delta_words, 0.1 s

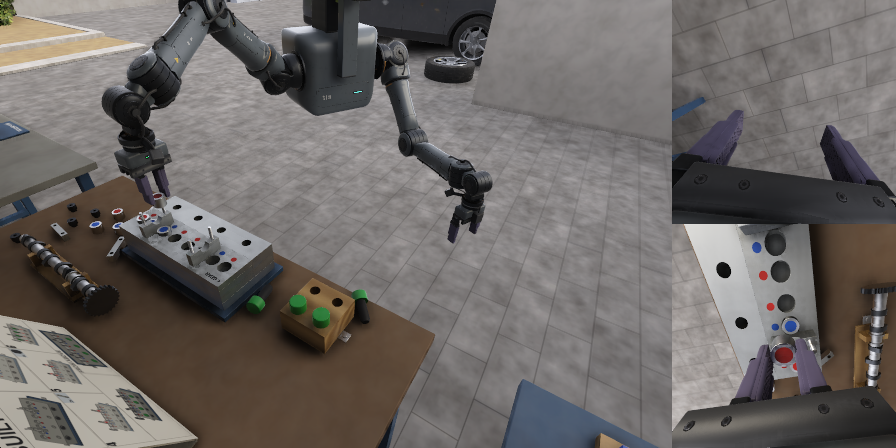R -415 465 708, 0 100 0, -56 0 -83, 29. L 456 794 978, 0 100 0, 86 0 50, 94. Base. Camera 1526, 1 61 79, 100 -1 0

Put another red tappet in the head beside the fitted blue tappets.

R right 20 down 34 near 24 tipaway 0 close 29 L right 0 B500500500
